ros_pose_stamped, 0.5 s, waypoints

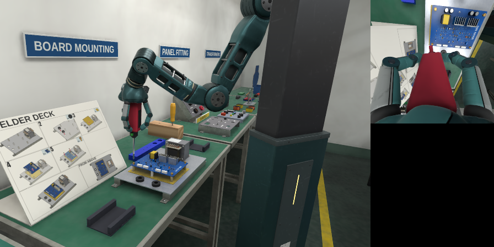R 230 385 1003, 1 -1 -100, -98 -22 0, 39, tips 0 -32 151, 25 14 151, -20 12 151. Base. Camera -623 646 1270, 84 -47 -27, -47 -88 6
pose: {position: {x: 0.2298, y: 0.3845, z: 1.0029}, orientation: {x: 0.780, y: -0.626, z: 0.005, w: 0.002}}
gripper: {position: 0.0394}
thumb: {thumb_x: 0.0000, thumb_y: -0.0316, thumb_z: 0.1512}
index: {index_x: 0.0249, index_y: 0.0144, index_z: 0.1511}
middle: {middle_x: -0.0205, middle_y: 0.0118, middle_z: 0.1507}
base: {forward: 0.0000, left: 0.0000, turn_left: 0.000}

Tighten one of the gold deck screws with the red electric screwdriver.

pose: {position: {x: 0.2296, y: 0.3847, z: 0.9951}, orientation: {x: 0.780, y: -0.626, z: 0.009, w: 0.002}}
gripper: {position: 0.0250}
thumb: {thumb_x: 0.0000, thumb_y: 0.0002, thumb_z: 0.1352}
index: {index_x: -0.0121, index_y: -0.0081, index_z: 0.1251}
middle: {middle_x: 0.0135, middle_y: -0.0072, middle_z: 0.1267}
